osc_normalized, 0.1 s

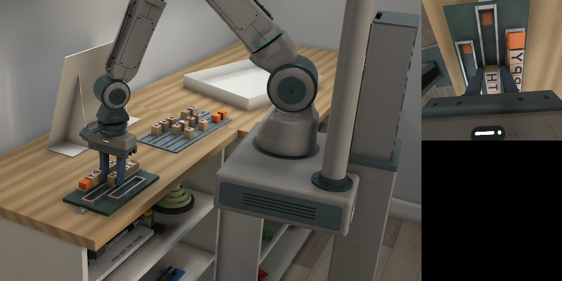R 447 169 836, 0 0 -100, 99 -12 0, 34. Base. Camera -176 1294 1505, 29 -87 -40, -94 -34 5

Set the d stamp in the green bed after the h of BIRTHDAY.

[0.000, 0.000, 0.027, 0.000, 0.000, 0.000, 0.39, 0.000, 0.000, 0.000]
